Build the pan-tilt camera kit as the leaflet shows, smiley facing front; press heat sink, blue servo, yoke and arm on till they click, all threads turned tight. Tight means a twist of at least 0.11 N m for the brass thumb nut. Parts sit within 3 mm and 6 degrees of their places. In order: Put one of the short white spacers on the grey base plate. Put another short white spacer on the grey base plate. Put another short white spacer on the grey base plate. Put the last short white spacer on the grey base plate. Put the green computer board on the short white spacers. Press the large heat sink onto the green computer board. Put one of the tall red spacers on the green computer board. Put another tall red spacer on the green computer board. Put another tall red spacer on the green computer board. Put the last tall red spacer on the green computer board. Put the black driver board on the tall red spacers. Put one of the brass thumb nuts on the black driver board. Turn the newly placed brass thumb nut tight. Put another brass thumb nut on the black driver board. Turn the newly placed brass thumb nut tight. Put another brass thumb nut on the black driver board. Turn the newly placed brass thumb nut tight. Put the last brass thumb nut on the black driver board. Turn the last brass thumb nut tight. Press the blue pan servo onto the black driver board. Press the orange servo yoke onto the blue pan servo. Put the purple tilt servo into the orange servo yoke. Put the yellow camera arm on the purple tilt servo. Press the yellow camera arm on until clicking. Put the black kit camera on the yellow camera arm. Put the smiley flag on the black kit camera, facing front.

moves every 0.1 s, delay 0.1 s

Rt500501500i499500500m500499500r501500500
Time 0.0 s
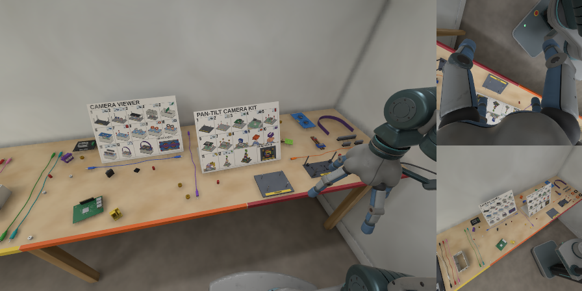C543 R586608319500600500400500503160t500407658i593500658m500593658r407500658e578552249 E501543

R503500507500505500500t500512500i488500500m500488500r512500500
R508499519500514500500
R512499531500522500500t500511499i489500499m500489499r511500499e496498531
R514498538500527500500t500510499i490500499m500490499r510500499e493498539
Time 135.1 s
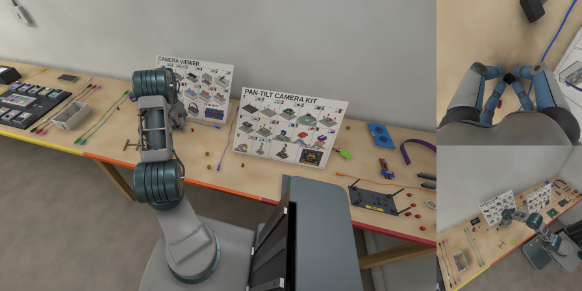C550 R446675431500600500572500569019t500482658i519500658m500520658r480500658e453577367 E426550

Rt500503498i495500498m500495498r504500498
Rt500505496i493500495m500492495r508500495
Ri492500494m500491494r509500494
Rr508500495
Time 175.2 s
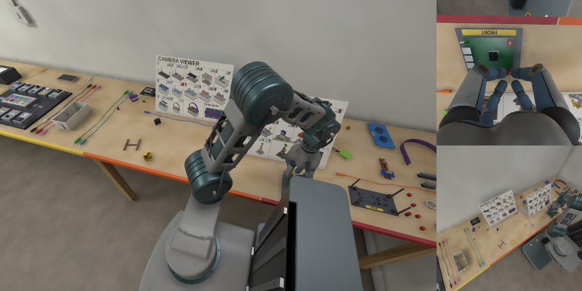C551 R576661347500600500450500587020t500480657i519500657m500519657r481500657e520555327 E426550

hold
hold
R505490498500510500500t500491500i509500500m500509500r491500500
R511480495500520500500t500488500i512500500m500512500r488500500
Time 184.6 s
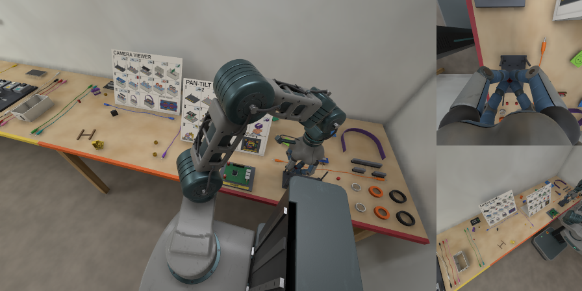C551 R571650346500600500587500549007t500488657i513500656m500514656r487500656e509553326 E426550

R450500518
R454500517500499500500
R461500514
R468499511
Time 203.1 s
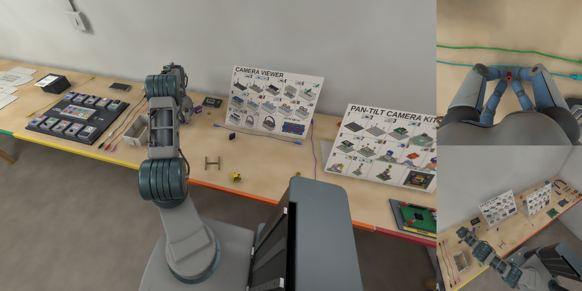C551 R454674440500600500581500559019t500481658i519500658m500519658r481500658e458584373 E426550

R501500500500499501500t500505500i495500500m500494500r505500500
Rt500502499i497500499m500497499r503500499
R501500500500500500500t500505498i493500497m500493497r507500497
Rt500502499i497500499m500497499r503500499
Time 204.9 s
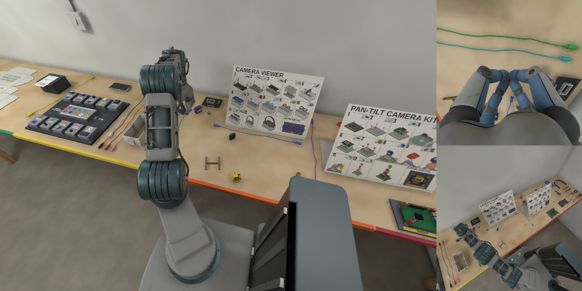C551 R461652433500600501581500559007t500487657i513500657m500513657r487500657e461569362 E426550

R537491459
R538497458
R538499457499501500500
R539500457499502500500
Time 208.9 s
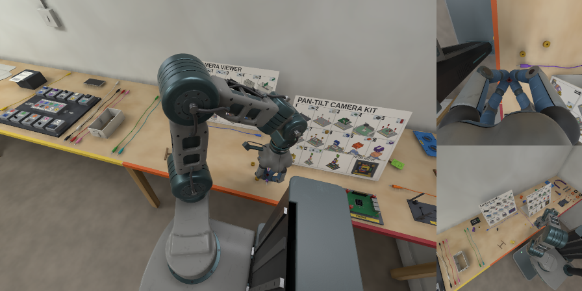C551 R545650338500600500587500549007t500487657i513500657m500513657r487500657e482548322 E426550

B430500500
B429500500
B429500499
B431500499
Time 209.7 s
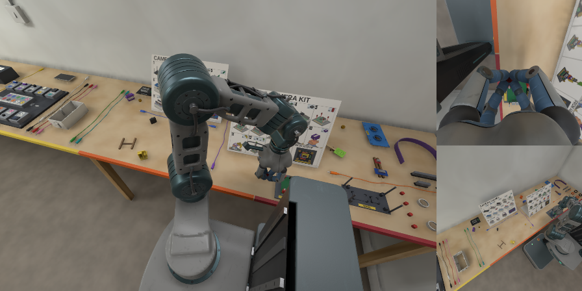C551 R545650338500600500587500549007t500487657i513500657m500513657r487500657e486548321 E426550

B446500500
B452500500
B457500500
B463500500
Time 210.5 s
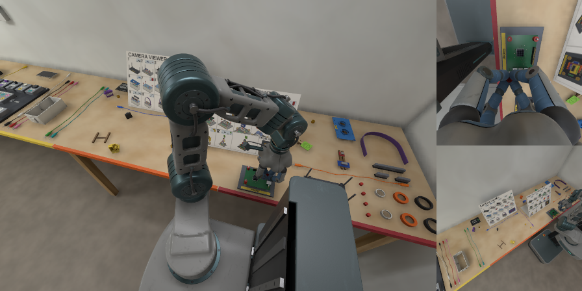C551 R545650338500600500587501549007t500487657i513500657m500513657r487500657e485548321 E426550

hold
hold
hold
hold
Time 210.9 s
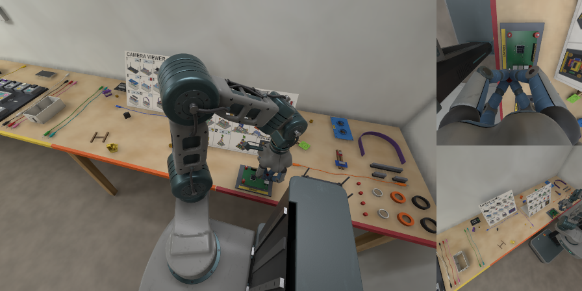C551 R545650338500600500587500549007t500487657i513500657m500513657r487500657e486548321 E426550

R503509499
R505519499
R506522499
R505519499
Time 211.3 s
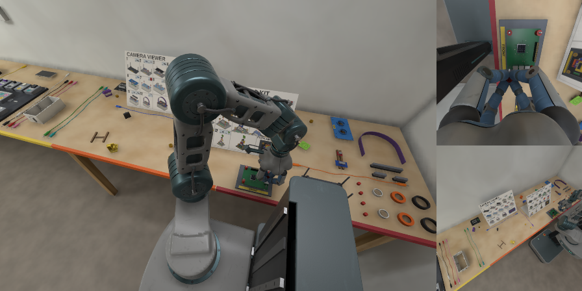C551 R547656338499600500587501549007t500487657i513500657m500513657r487500657e491549322 E426550

R502511499
hold
R500500500
hold
hold
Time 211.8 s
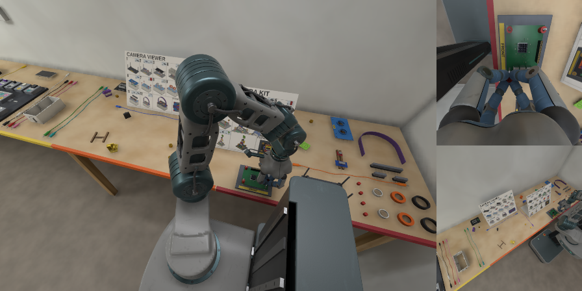C551 R548659338500600500587500549007t500487657i513500657m500513657r487500657e493549322 E426550

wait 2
R500501500
R500503500
R500505500
R501505500
R501505500
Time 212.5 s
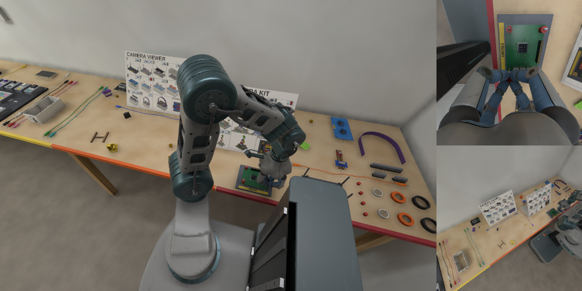C551 R548660338500600500587501549007t500487657i513500657m500513657r487500657e494549323 E426550

R500504500
R499504500
R499505500
R500505500
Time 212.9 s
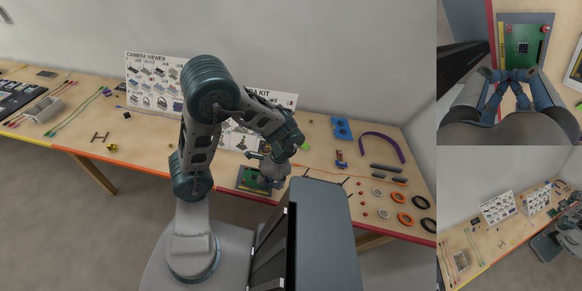C551 R548662338500600500587500549007t500487657i513500657m500513657r487500657e496550323 E426550

R500505500
R500504500t500506497
R500504500
R500505500
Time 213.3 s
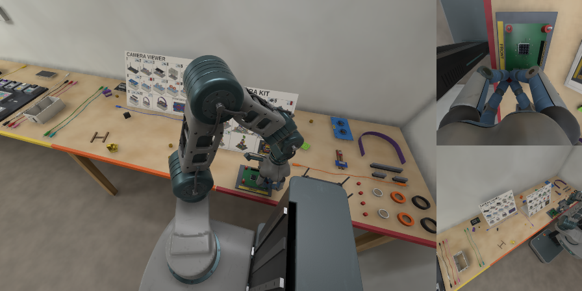C551 R548664338500600500587500549007t500487657i513500657m500513657r487500657e497550324 E426550

R500505500
R500505500
R500504500
R500504500
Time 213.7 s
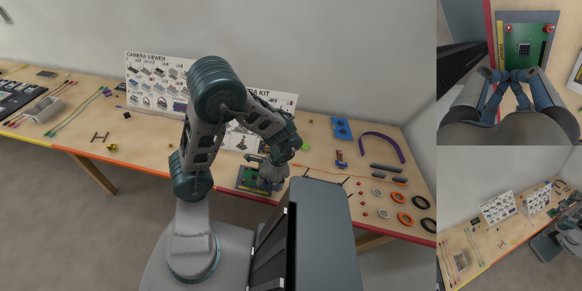C551 R548666338500600500587500549007t500487657i513500657m500513657r487500657e499551324 E426550

R500505500
R500500500
hold
R500500500
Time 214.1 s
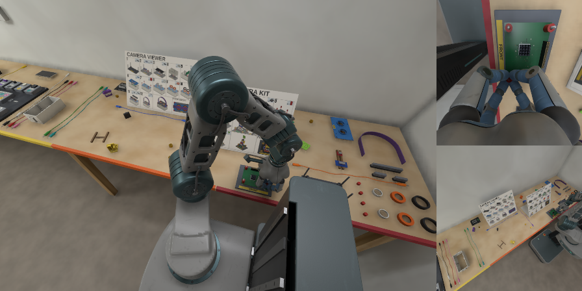C550 R548666338500600500587500549006t500487657i513500657m500512657r487500657e499551324 E426550

hold
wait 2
Rt500503498i496500498m500495497r504500498
Rt500501500i499500500m500499500r501500500
Rt500498500i502500500m500502500r498500500
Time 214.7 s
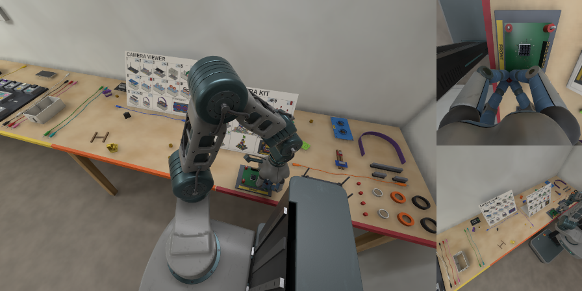C551 R548666338500600500587500549007t500487657i513500657m500513657r487500657e499551324 E426550

Rt500496500i504500500m500504500r496500500
Rt500496500i504500500m500505500r495500500
Ri503500500
Rm500503500r498500500
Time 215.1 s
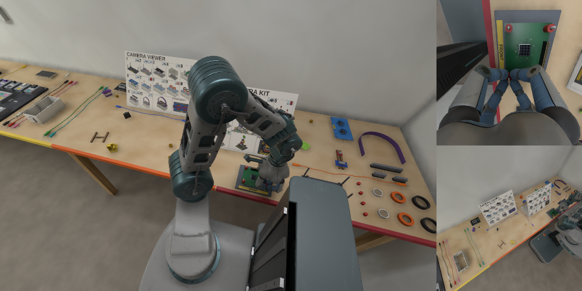C551 R548666338500600500587500549014t500483657i517500657m500516657r483500657e499551324 E426550

Rm500503501
R500497500m500502501
R500490500m500501501
R500483500t500499500i501500500m500501500r499500500
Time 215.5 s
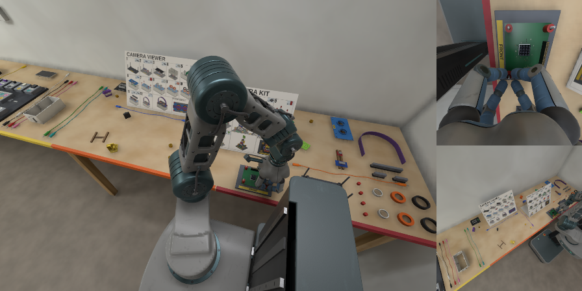C551 R548665338500600500587500549018t500482657i518500657m500519658r482500657e498551324 E426550

R500478500
R499480500t500499500i501500500
R500489500t500499500i501500500r499500500
hold
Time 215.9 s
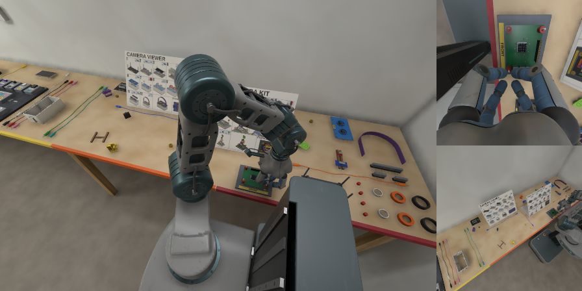C551 R548657338500600500587500549020t500481657i519500657m500519657r481500657e492549322 E426550

hold
hold
hold
R500496500e499495500
R500488500e499488500
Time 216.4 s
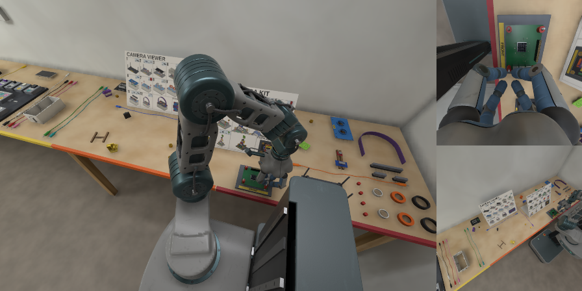C551 R548657338500600500587500549020t500480657i519500657m500519657r480500657e492549322 E426550

R499482499e500481500
R500482499e500480500
R500487500e500486500
hold
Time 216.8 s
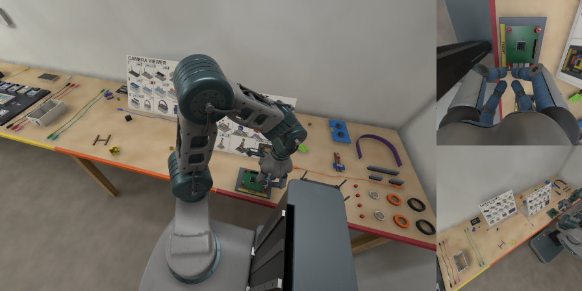C550 R548657338500600500587500549020t500480657i519500657m500519657r480500657e492549322 E426550

hold
hold
hold
R491500507500495500500t500496500i504500500m500504500r496500500
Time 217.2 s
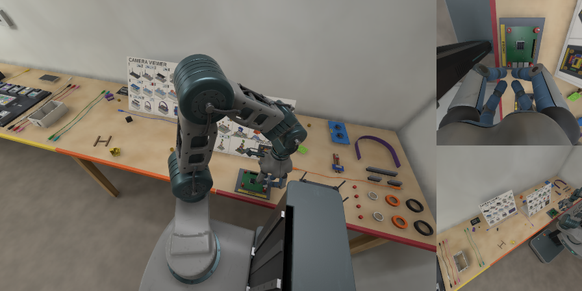C551 R548657338500600500587500549020t500480657i519500657m500519657r480500657e492549322 E426550

R480500516500490500500t500484500i516500500m500516500r484500500
R468500524500486500500t500482500i519500500m500518500r482500500
R461500529500483500500
R457500532500481500500
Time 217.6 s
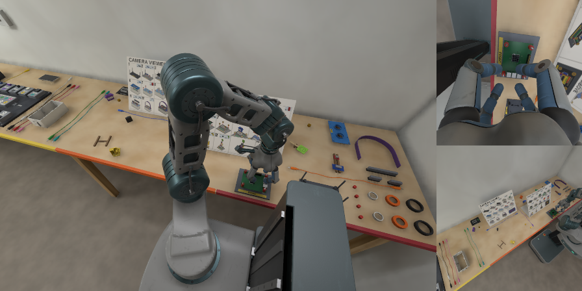C551 R538657345500600500579500562050t500465657i534500657m500533658r466500657e487549323 E426550

R456500533500480500500m500503500
R456500533500480500500
R456500534501480500500
R456500534501480500500
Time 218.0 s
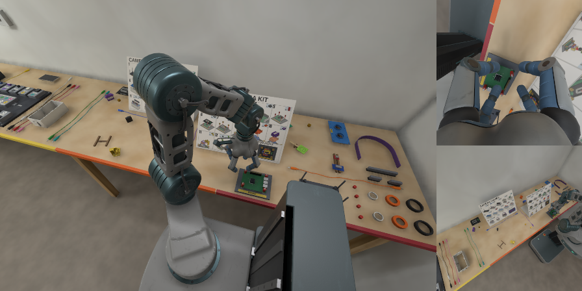C551 R518657361501600500555500584057t500462657i539500657m500538657r462500657e475548323 E426550

R456500534500480501500
R456500533500480501500
R456500534501480501500
R455500533501480500500
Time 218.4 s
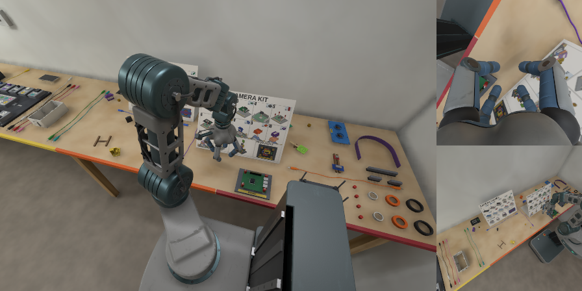C551 R499657375500600500528500596057t500462657i539500657m500538657r462500657e469549326 E426550

R456500533500480500500
R456500534500480500500
R456500534501480501500
R456500534501480501500
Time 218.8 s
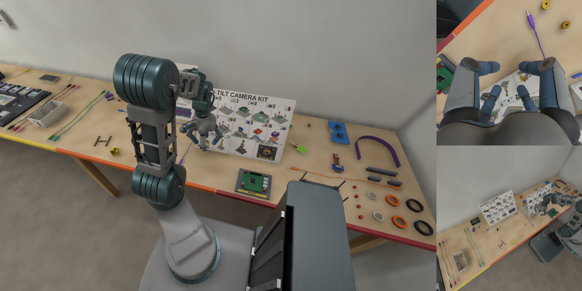C551 R483658388501600499503501600057t500462657i539500657m500538657r462500657e466551331 E426550

R456500533501480500500
R456500534500480500500
R456500533500479500500
R456501534501480501500
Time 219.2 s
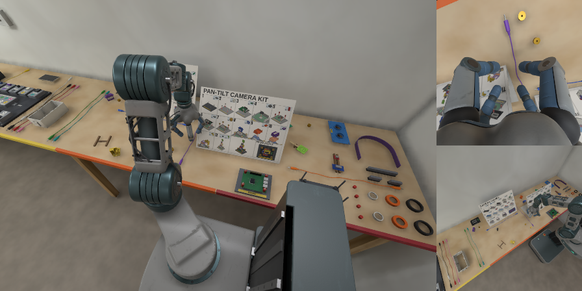C551 R464657402501600499474501596057t500462657i539500657m500538657r462500657e461554340 E426550

R456501534501480501500
R456500533501480501500
R456500534501480500500
R456500534501480500500
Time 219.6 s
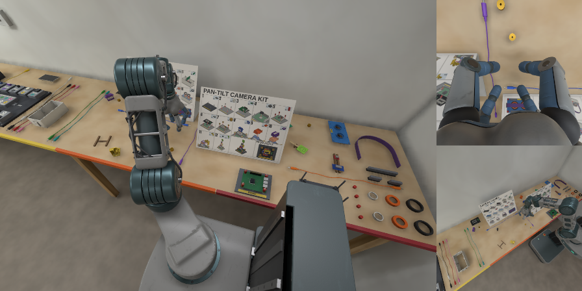C551 R443658418501600500444501583057t500462657i539500657m500538657r462500657e452563353 E426550

R456501533500480501500
R459500531500481501500
R463500529501483501500
R469500525501486500500
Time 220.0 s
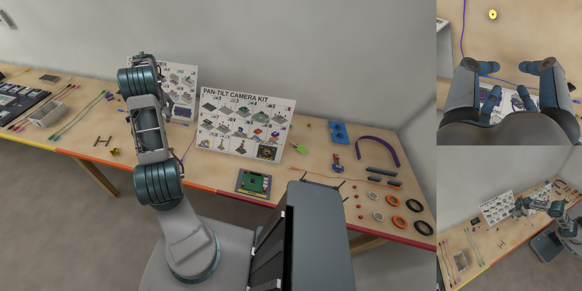C551 R426658431500600499423501564057t500462657i539500657m500538657r462500657e445575365 E426550

R476500520501489500500
R487500511
R495499504501498501500
hold
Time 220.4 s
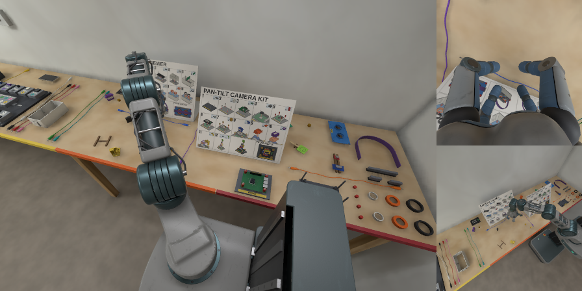C551 R420658436501600499417501556057t500462657i539500657m500538657r462500657e442583369 E426550

hold
hold
B502500500
B509500500
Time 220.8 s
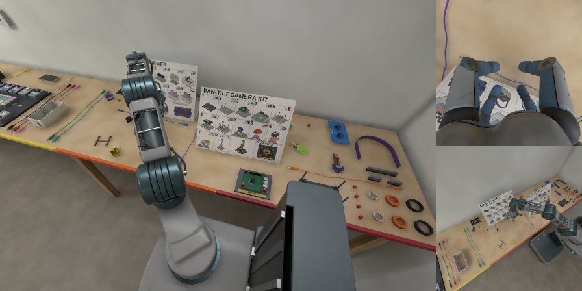C551 R419658437500600500417500556057t500462657i539500657m500538657r462500657e442583369 E426550

B520500500
B531500500
B539500500
B547500501
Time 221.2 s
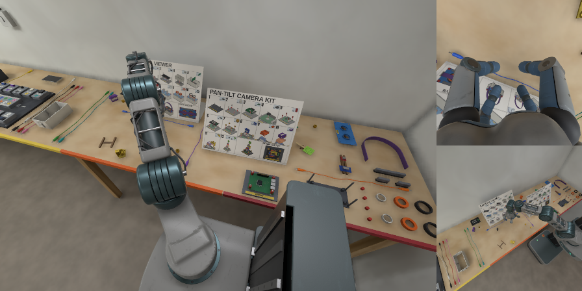C551 R419658437500600500417500556057t500462657i539500657m500538657r462500657e442583369 E426550

B554500501
B560500500
B564500500
B566500500
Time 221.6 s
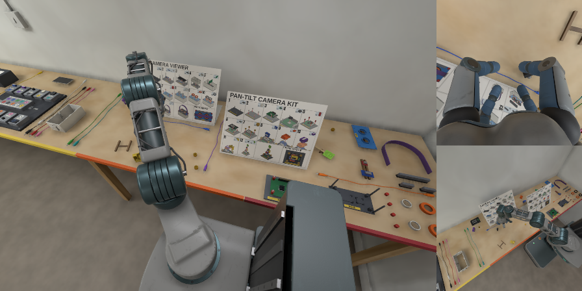C551 R419658437500600500417500556057t500462657i539500657m500538657r462500657e446583368 E426550

B566500500
B565500500
B562500500
B558500500
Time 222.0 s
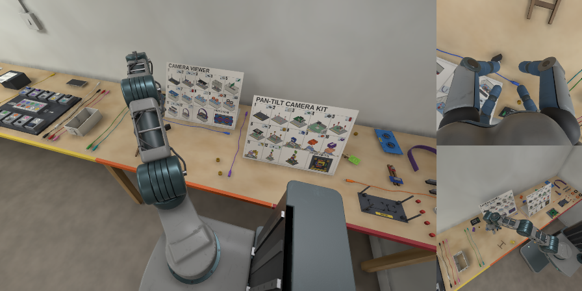C551 R419658437500600500417500556057t500462657i539500657m500538657r462500657e446583368 E426550

R501500500 B552500501
B545500501
B536500500
B527500500
